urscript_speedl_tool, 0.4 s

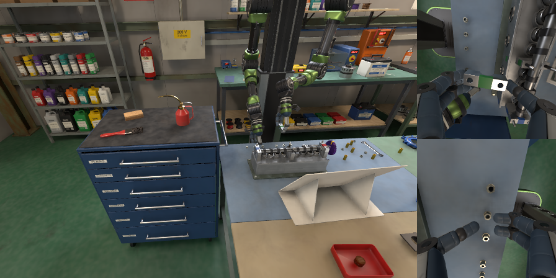R 300 772 1087, 0 100 0, -23 0 97, 22, tips 0 -20 129, 12 19 131, -12 19 131. L 418 598 1009, -1 100 0, 5 0 -100, 61, tips 0 40 142, 12 -42 144, -12 -35 141. Base. Camera 802, -1 56 83, 100 2 0

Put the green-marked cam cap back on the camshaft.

speedl(in_tool([0.000, -0.001, 0.000, 0.00, 0.00, 0.00]), a=5) # right
rq_move(212) # right
set_thumb([0.000, 0.000, 0.000]) # right
set_index([0.000, 0.000, 0.000]) # right
set_middle([0.000, 0.000, 0.000]) # right
speedl(in_tool([0.031, 0.197, -0.019, 0.00, 0.00, -0.01]), a=5) # left
rq_move(161) # left
set_thumb([0.000, 0.000, 0.000]) # left
set_index([0.000, 0.000, 0.000]) # left
set_middle([0.000, 0.000, 0.000]) # left
set_base([0.000, 0.000, 0.000])
